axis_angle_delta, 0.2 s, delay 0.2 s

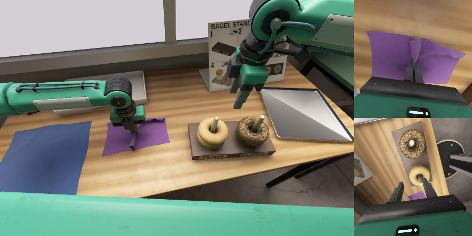R 449 -152 225, 0 0 -100, -100 0 0, 52. L 446 186 24, -1 0 -100, 20 -98 0, 3. Base. Camera 129 3 538, 60 3 -80, 4 -100 0

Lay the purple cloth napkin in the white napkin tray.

right position: 0.0 0.0 0.0
left position: 0.4 0.0 8.2; rotation: 0.76 -0.62 -0.20 0.1; gripper: 0.5
base: 0.0 0.0 0.0
